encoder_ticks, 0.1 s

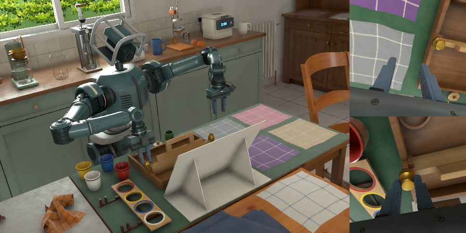R joints 91 55 -90 125 -100 89 -97, 404 -207 99, 19 -4 -98, 22 97 0, 22. L joints 113 46 -104 96 -73 92 -146, 477 226 190, 0 0 -100, -25 -97 0, 39. Torso joints 303. Base. Camera 1496 -1046 901, -66 63 -41, 71 69 -9
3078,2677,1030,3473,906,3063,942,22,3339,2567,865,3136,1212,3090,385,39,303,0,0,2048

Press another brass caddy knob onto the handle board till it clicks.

3080,2677,1031,3476,903,3065,946,37,3338,2568,864,3137,1211,3089,386,39,303,0,0,2048
